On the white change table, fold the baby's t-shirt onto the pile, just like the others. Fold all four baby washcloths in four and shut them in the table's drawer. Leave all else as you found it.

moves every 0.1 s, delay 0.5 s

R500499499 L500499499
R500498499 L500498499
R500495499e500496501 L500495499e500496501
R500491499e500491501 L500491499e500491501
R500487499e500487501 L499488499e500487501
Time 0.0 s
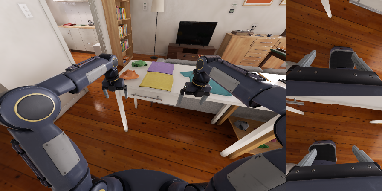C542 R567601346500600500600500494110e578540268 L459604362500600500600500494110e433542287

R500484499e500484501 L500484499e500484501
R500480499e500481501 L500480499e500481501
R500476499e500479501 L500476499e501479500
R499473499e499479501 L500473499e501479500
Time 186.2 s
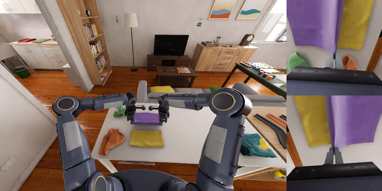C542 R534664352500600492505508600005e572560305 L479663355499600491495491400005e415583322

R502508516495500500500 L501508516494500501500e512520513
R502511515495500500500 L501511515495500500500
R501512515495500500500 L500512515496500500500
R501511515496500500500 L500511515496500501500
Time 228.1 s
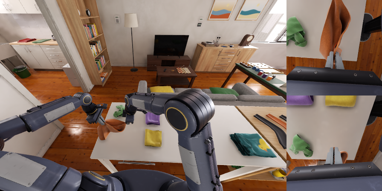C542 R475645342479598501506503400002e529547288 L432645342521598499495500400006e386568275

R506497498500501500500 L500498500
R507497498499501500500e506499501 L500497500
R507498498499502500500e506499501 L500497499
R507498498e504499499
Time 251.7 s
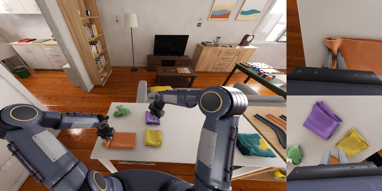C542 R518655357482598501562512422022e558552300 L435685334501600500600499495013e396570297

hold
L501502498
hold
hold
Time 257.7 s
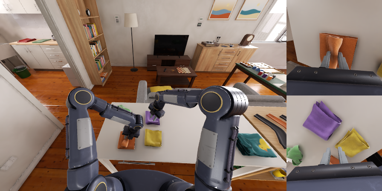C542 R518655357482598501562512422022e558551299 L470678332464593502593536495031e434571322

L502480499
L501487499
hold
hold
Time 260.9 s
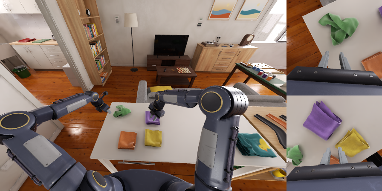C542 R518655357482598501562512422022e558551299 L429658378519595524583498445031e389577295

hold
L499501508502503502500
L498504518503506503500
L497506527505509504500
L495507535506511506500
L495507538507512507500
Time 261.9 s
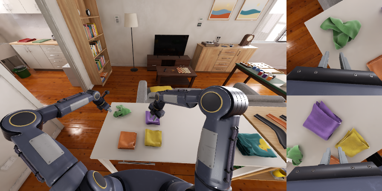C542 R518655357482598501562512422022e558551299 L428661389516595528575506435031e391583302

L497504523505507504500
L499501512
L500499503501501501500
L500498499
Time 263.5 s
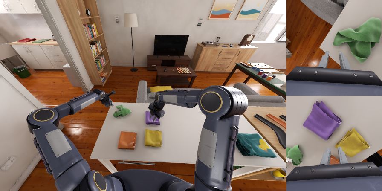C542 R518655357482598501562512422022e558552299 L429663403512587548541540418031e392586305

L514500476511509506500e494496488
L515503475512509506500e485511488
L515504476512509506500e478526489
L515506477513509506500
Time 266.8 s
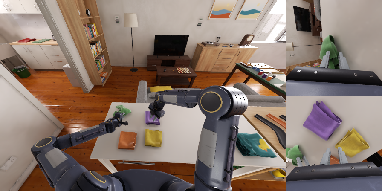C542 R518655357482598501562512422022e558552300 L456679386522553582486585449025e379631297

hold
hold
hold
L500499500
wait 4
L501499499500500500490
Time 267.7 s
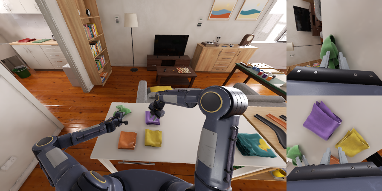C542 R518655357482598501562512422022e558552300 L456679387522553582486585449025e379631297

L501499499500500500490
L501499499500500500490
L500499499501500500490
L500499499501500500492
L501500499500500500492
L501499499500500500492
hold
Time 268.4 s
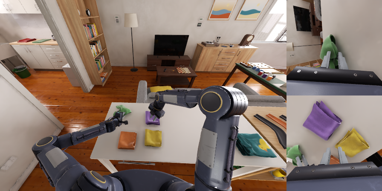C542 R518655357482598501562512422022e558552300 L456679387522553582486585449016e379630297

hold
hold
hold
hold
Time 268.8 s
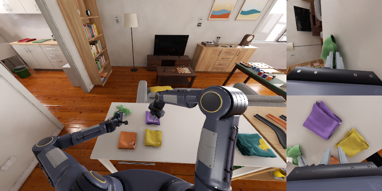C542 R518655357482598501562512422022e558552300 L456679387522552582487585449007e379631297

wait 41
L501496498499500501500
L501493498498499501500
L501490498497499501500
L501488497496499501500
L501487497495499501500
L501487497495499501500
L501487497496499502500
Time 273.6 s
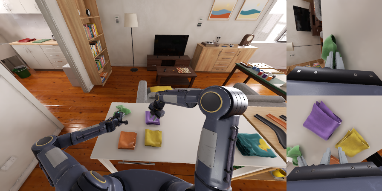C542 R518655357482598501562512422022e558552300 L456678387521554581486584447007e379628298

L501487497496499502500
L501489498496499501500
L500491498497499501500
hold
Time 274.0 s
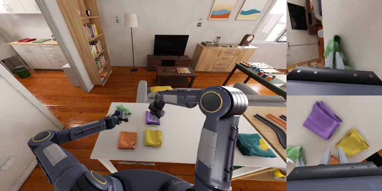C542 R518655357482598501562512422022e558552300 L456673386519560578486580442007e380618301

L501498499
hold
hold
hold
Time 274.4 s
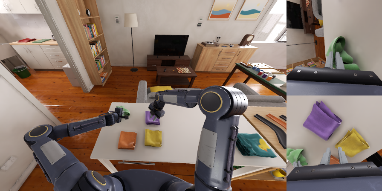C542 R518655357482598501562512422022e558552300 L456668385517564575485577437007e382610302

hold
L501493497497499500500
L502486494494498500500
L502478493491497501500e509469503
L503474492488497502500e512464503
L503473491487496501500e513465502
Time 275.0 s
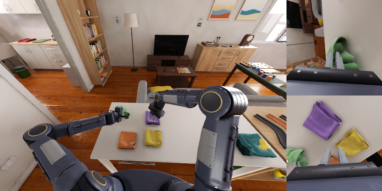C542 R518655357482598501562512422022e558551300 L456668385517565574485576437007e382610302

L503472490487496501500e512470501
L503472490487496501500e512475501
L503472490487496501500e511481502
L503472490488498499500
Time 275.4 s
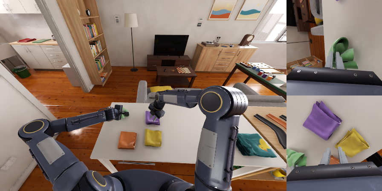C542 R518655357482598501562512422022e558551300 L457660383513574566487567427007e385597303

L503471491490499497500
L503471491491500496500
L503470491490500495500e502496500
L503471491490500495500
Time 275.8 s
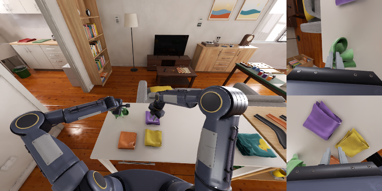C542 R518655357482598501562512422022e558552300 L458646378508587549492550414007e390585303

L503472492491500496500
L503471492491500496500
L503471492491500496500
L502475493492500496500e506498505
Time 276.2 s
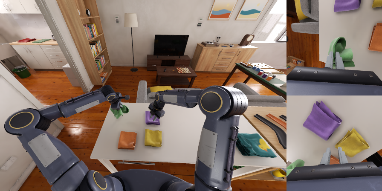C542 R518655357482598501562512422022e558552300 L459634375514592536495537407007e392581302

L501482494494500497500e504501505
L501491497
L501497498
hold
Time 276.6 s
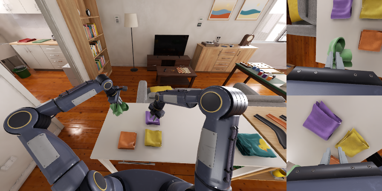C542 R518655357482598501562512422022e558552300 L460623372519595525496526404007e394578302

hold
hold
hold
hold
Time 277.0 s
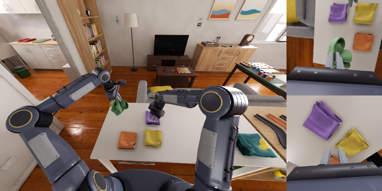C542 R518655357482598501562512422022e558551299 L460618371522596520497521402007e395578303

hold
hold
hold
hold
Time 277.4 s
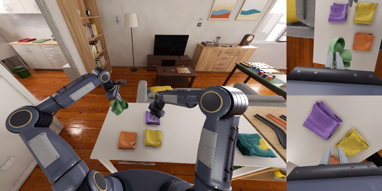C542 R518655357482598501562512422022e558551300 L460618371522596520497521402007e395578303

hold
hold
hold
R499499499499502503500
R498500499499504506503
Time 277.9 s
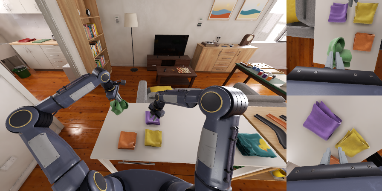C542 R518655357482598501562512422022e558551300 L460618371522596520497521402007e395578303

R497500500498506510500
R495500501497508512500
R495500501496509513500
R494500500496509514500
R494500501497509514500
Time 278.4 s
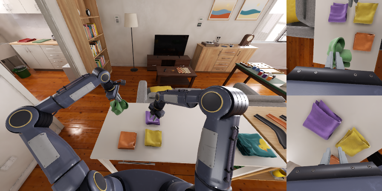C542 R518655357478598500559514420022e559552300 L460618371522596520497521402007e395578303

R494500501497509513504
R493500501497509513500
R493499501497508513500
R493499501496508514500
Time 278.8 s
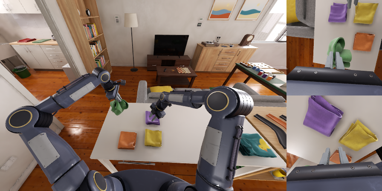C542 R515655358457590500543520412025e567555302 L460618371522596520497521402007e395578303

R492500501495507514500
R492500501495506515500
R491499501495504515500
R491499501494504515500
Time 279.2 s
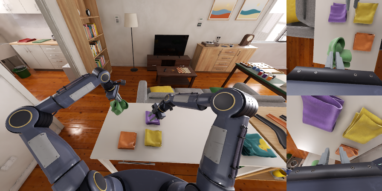C542 R512655359442582502528522407029e574558303 L460618371522596520497521402007e395578303

R490499501494504515500 L500499499
R489499501494504515500
R489499501494504515500
R488500501494504515500
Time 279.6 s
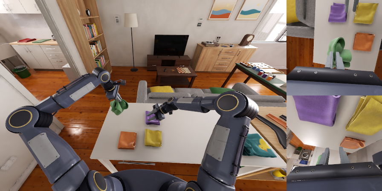C542 R508656360426567502515520403029e582566307 L460618371522596520497521402007e395578303

R488500502494504515500
R488499502494504515500
R488499502495504514500
R490499501496504512500
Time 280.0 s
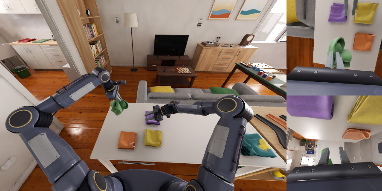C542 R503656361412547502504511401029e589576311 L460618371522596520497521402007e395578303

R493499501497503509500
R496500500498501505500
hold
hold
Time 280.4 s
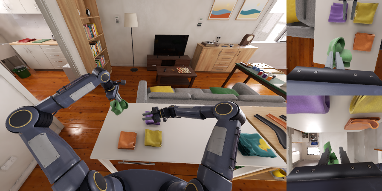C542 R498656362404529503498504400029e594588315 L460618371522596520497521402007e395578303

hold
R494493499
R487487499500500501503
R480481498
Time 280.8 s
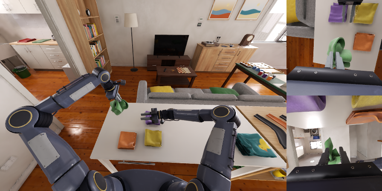C542 R496656363402521505495501400029e595594316 L460618371522596520497521402007e395578303

R475478498500501502504
R473476498
R474476499500500502500
R478479499
R484485499500500501500
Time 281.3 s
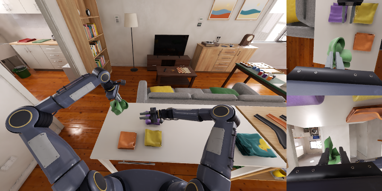C542 R492652363402520505495500400029e593591316 L460618371522596520497521402007e395578303

R492492499
hold
hold
R501499498
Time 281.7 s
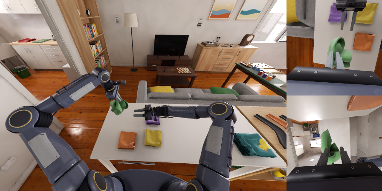C542 R479641363402518505495500400033e588588318 L460618371522596520497521402007e395578303

R500499498500501500500
R500499496500504501500
R500499494501508503500
R500499491502512504500e526529496
